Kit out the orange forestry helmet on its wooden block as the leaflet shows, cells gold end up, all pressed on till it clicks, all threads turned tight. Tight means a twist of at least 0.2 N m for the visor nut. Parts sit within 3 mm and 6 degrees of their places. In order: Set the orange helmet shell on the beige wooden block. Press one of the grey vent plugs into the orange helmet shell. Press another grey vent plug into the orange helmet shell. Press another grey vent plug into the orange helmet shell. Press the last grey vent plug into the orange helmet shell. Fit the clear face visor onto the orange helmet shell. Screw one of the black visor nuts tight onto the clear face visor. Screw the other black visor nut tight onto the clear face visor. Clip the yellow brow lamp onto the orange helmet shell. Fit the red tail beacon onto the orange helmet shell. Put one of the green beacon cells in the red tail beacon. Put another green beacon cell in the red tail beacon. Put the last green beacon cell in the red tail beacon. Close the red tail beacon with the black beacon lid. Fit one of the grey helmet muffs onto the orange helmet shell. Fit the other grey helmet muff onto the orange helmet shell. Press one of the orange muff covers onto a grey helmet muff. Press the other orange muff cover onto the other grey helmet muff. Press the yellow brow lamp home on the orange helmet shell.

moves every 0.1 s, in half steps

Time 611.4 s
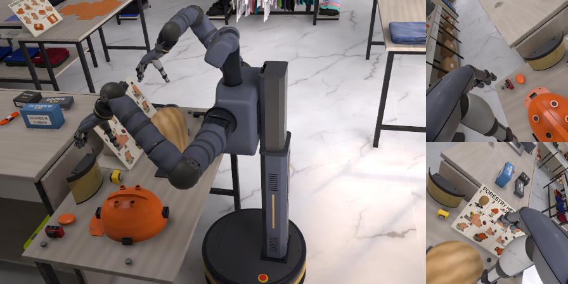C536 R424687622500600500403500526096t515488623i521606624m504606625r487607622l472604602e466651694 L389692524500600500597500474096t515512623i521394624m504394625r487393622l472396602e461689474

hold
R499504517
R495512542
R491520575
R489528604
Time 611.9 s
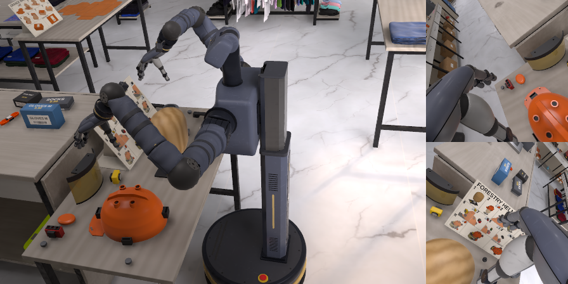C536 R422690633500600500403500526096t515488623i521606624m504606625r487607622l472604602e468655702 L389692524500600500597500474096t515512623i521394624m504394625r487393622l472396602e461689474

R488532621
R487532625e550560594
R487532622e558562585
R487532622e560566576
R487532622e562568567
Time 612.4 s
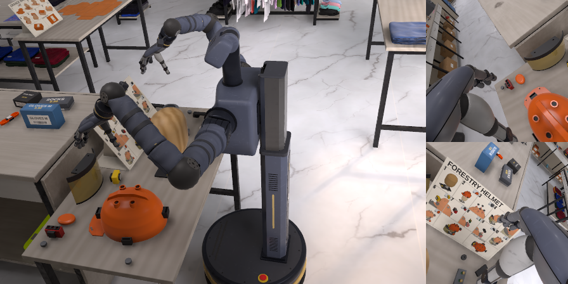C536 R419699667500600500403500526096t515488623i521606624m504606625r487607622l472604602e481672726 L389692524500600500597500474096t515512623i521394624m504394625r487393622l472396602e461689474

R485534624e563566558
R485534624e564564548
R487532622e561560539
R487532622e559552529
R487532622
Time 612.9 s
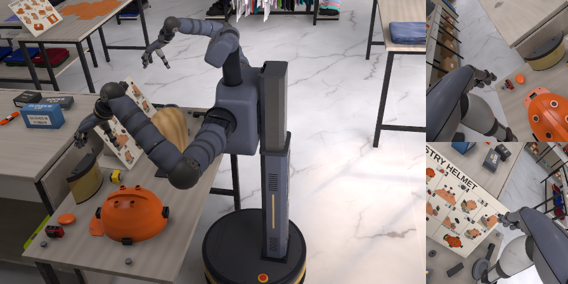C536 R415708701500600499403500526096t515488623i521606624m504606625r487607622l472604602e498688738 L389692524500600500597500474096t515512623i521394624m504394625r487393622l472396602e461689474

R490528605
R490522579
R494512546
R499504517
hold
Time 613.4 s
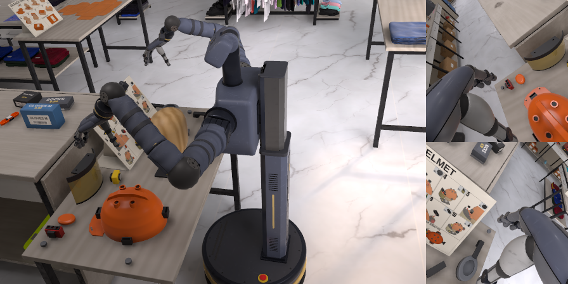C536 R413712716500600500403500526096t515488623i521606624m504606625r487607622l472604602e505695740 L389692524500600500597500474096t515512623i521394624m504394625r487393622l472396602e461689474

hold
hold
B500500506
B500500520
R497500498 L501500498 B500500538
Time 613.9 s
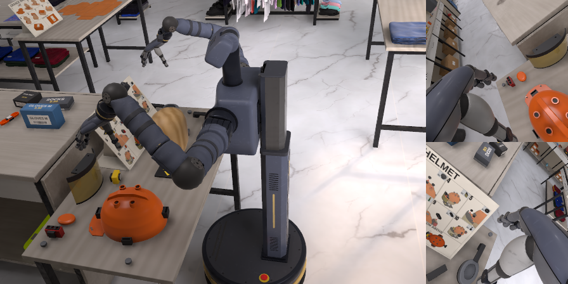C536 R411712714500600500403500524096t515488623i521606624m504606625r487607622l472604602e502695740 L391692522500600500597500476096t515512623i521394624m504394625r487393622l472396602e464689473

L501500496 B500500553
L502500494 B500500560
R500498497 B500500559
B500500551
B500500538
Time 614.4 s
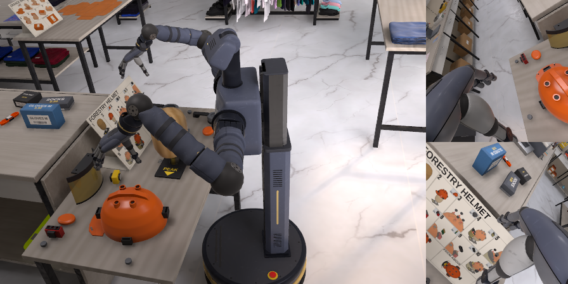C536 R388712688500600500400500502096t515488623i521606624m504606625r487607622l472604602e473695734 L412692496500600500600500498096t515512623i521394624m504394625r487393622l472396602e492690465

L499500504 B500500519
R502500504 L498500503
L498500503
hold
hold
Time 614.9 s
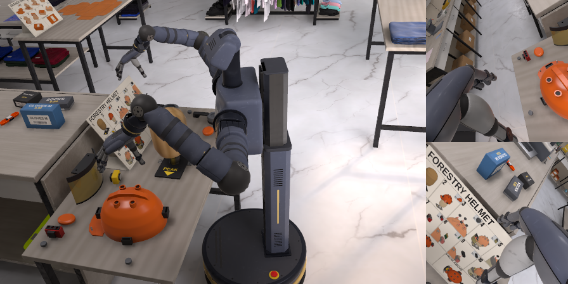C536 R387712686500600500400500500096t515488623i521606624m504606625r487607622l472604602e469695733 L413692494500600500600500500096t515512623i521394624m504394625r487393622l472396602e496689465

hold
hold
Lr500504501
Li501500500m501500500r500524499l501512505
Li502500500m502500500r501558481l505543504
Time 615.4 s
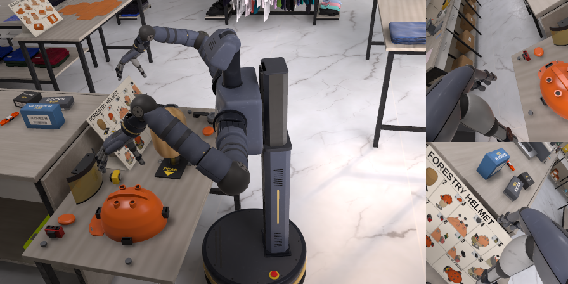C536 R387712686500600500400500500096t515488623i521606624m504606625r487607622l472604602e469695733 L413692494500600500600500500096t515512623i522395624m505394625r487410622l473404606e496689465

Li502500500r502559455l507562480
Lr503537451l505549456
Ll503521458
hold
Ll500499492
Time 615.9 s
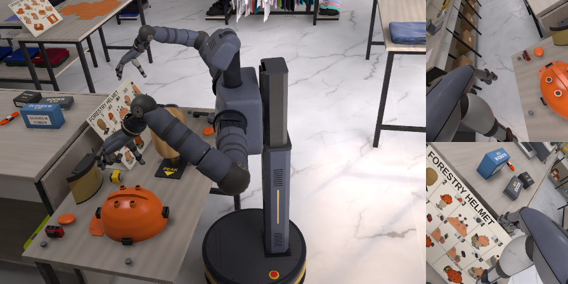C536 R387712686500600500400500500096t515488623i521606624m504606625r487607622l472604602e469695733 L413692494500600500600500500096t515512623i523394624m506394625r490460571l479461563e496689465

L496506505500504500500t500495501i500509501m500506500r500500495
L488522518500514500500t500488501i500515501m500512500l500500497
L475540534502528501500t500488501i501514500m500512500
L467556545503546502500t500487500i501511500m500512500
L464564551503558502500t500488500i500512500m500512500
